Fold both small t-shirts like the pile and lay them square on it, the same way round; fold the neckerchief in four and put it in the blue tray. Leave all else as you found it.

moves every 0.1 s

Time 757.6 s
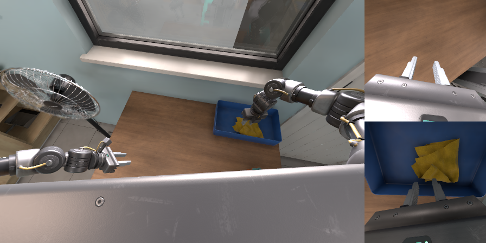C561 R595687350501600501600499506034e625587307 L435679296550583524563484424041e353584259

R505498494499505501500
R502499498
hold
hold
hold
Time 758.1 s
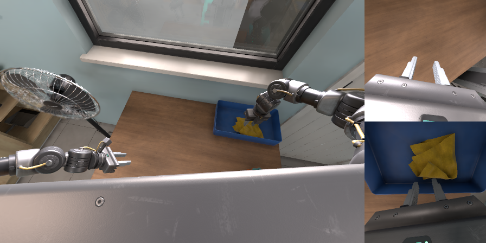C561 R597686348500600500600500501034e627585306 L435679296550583524563484424041e353584258

R498493498501500500500
R494486497502500500500
R488478496504499499500
R481474494504497499500
R475476493504494499500
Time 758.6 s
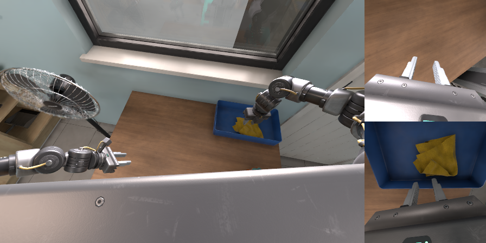C561 R592678347501600505600499503034e630583305 L435679296550583524563484424041e353584259

R470481493503492499500
R465486494502491498500
R460488495502490498500e481500518
R456490496502490499500e476494524
R452492496502490499500e470490529
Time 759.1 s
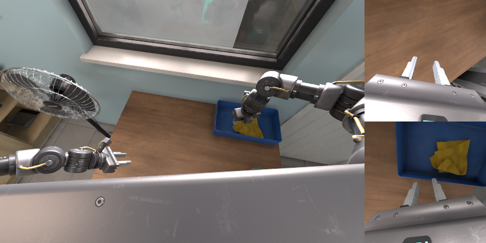C561 R574671344502599510598496519034e623581312 L435679296550583524563484424041e353584258

R449494496502491498500e463491531
R448496496502491498500e457490532
R458497498501493499500e464493524
R471499499501495500500e475498514
R486500499
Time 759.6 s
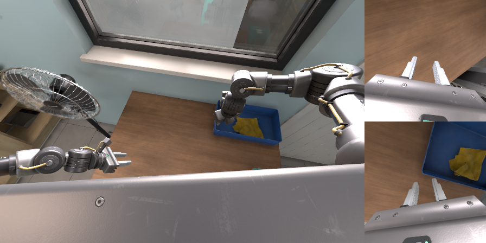C561 R552669342503599513595493531034e606578324 L435679296550583524563484424041e353584258

hold
R501499500500500500500
R500500500
R499500500
B496500500
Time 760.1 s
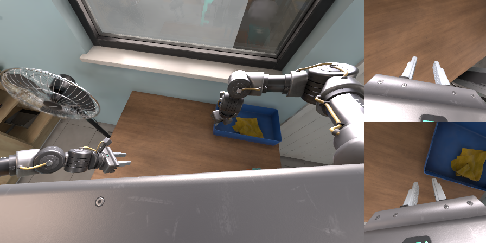C561 R550669342503599514594493532034e604578325 L435679296550583524563484424041e353584258

B483500500
B469500500
B462500500
B464500500
B476500499
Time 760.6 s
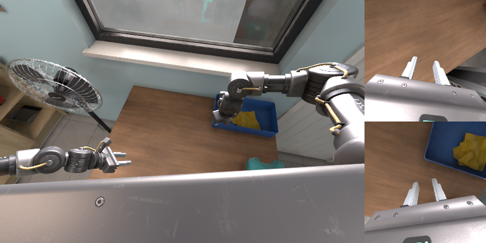C561 R550668343503599514594493532034e604578327 L435678297550583524563484424041e353584261

B490500498
B499500494
B501500486
B501500476
R502497495 B500500468
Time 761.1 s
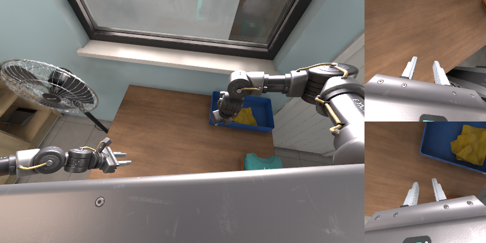C562 R551669341503599513594493532034e605578323 L435679296550583524563484424041e353584257

L502498496 B500500460
B500500453
B500500446
R501502502 L500501503 B500500440
B500500434
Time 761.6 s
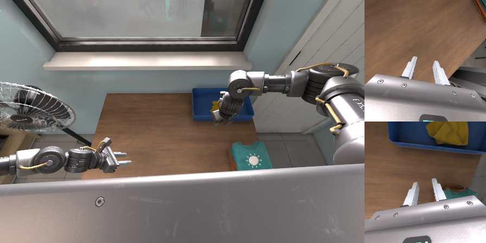C561 R551669342503599513594493532034e605578324 L435679296550583524563484424041e354584258

B500500430
B500500425
B500500423
B500500420
L500500501 B500500419
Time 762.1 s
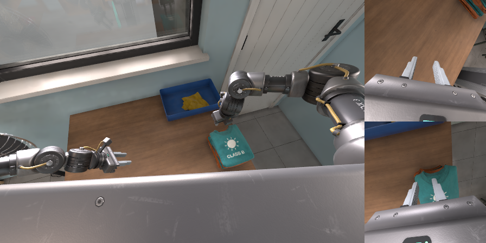C561 R551669342503599513594493532034e605578325 L435679296550583524563484424041e353584259

B500500418
B500500419
B500500422
B500500424
B500500427
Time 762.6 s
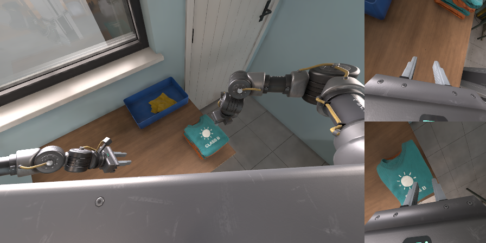C561 R551669342503599513594493532034e605578325 L435679297550583524563484424041e353584259

B500500431
B500500437
L500500499 B500500442
B500500449
B500500456
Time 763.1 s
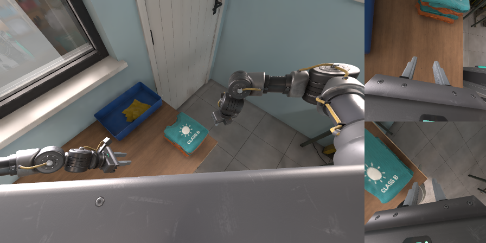C561 R551669342503599513594493532034e605578325 L435679296550583524563484424041e353584259

R499499500 B500500465
B500500472
L499500499 B500500480
R499500500 B500500489
B501500499
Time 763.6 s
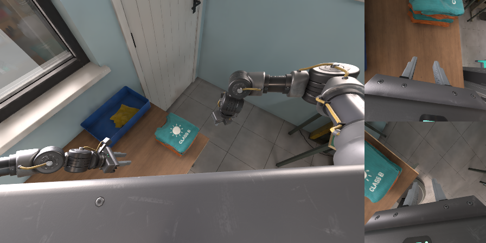C561 R551669342503599514594493532034e604578325 L435679296550583524563484424041e353584259

R499500500 B505500510
L499500500 B512500525
R498501502 B519501539
L498501502 B524501551
R497501503 B529502559
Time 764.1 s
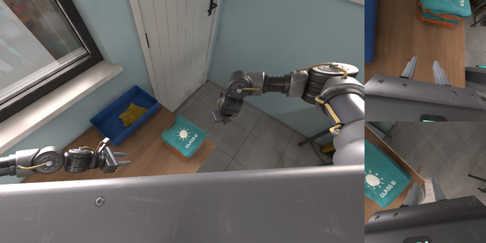C561 R550669342503599514594493532034e604578325 L435679296550583524563484424041e352584259

B533502567
L499500499 B535502570
B535502571
B535502571
B532502566
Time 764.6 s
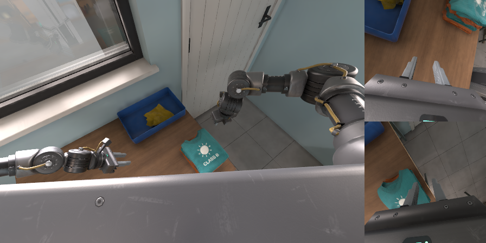C561 R550669342503599513594493532034e604578325 L435679296550583524563484424041e353584258

B528502558
B523501547
B518501534
R502499498 B511501522
hold
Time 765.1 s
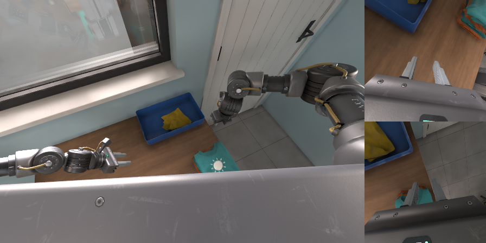C561 R550669342503599513594493532034e604578325 L435679296550583524563484424041e353584258

R503499498 L502499500
hold
hold
hold
R498500501 L500500502 B500500500
